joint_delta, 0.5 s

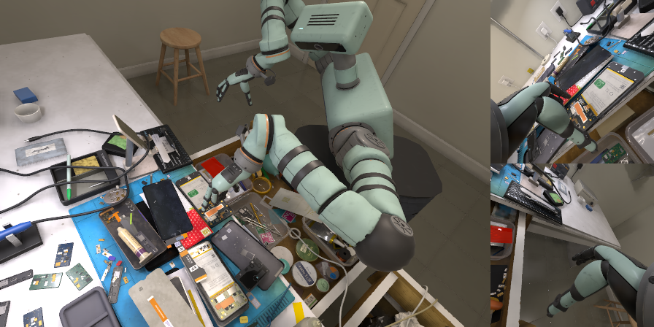R joints 153 44 -90 116 -123 99 -106, 505 34 834, -5 0 -100, 100 0 -5, 81, tips 13 -10 103, 18 89 104, 3 90 105. L joints -46 104 91 133 112 -116 135, 485 388 799, 0 0 -100, -68 -74 0, 61, tips 13 11 103, 13 -89 104, 5 -36 62. Torso joints 12. Camera 460 755 1342, -3 -67 -74, -98 -11 14

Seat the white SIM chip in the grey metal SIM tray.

L489497458480431564458501t500500500i501500500m501500500
